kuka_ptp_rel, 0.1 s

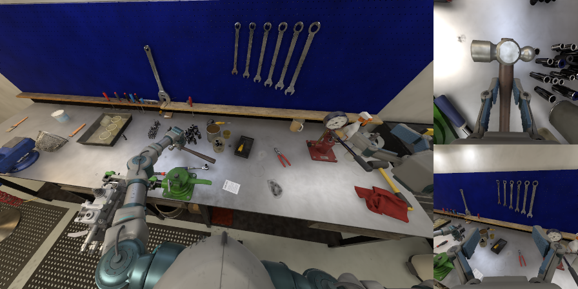R joints 53 82 15 134 -93 70 33, 353 -362 655, 95 32 -6, 32 -95 3, 96. L joints 78 30 -97 43 -102 61 91, 688 347 73, 26 19 -95, 93 -33 19, 28. Torso joints 522. Base. Head 8 50. Camera 64 -41 905, 63 12 -77, 15 -99 -3

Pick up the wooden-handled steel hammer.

R: PTP_REL {A1 -1.95, A2 0.73, A3 1.46, A4 0.31, A5 0.20, A6 -0.91, A7 0.21}
L: PTP_REL {A1 -0.53, A2 0.11, A3 1.07, A4 0.15, A5 -0.93, A6 0.22, A7 0.03}
L: GRIP(0.0)
SET_torso({t1 10.1})
